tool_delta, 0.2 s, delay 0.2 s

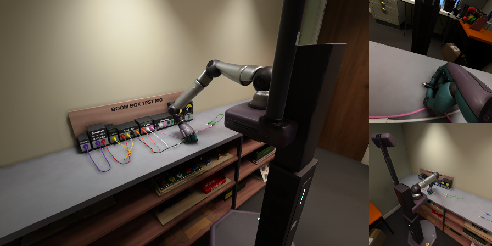R 46 519 954, 31 94 14, 42 0 -91, 2, tips 18 34 106, 18 59 108, 7 43 74, -10 41 66, -22 39 60. Base. Camera 515, -1 38 92, 100 3 0

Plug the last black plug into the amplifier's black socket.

R499500501500500500498t500502499i501496498m500500497r500500497l501500497 B500500500
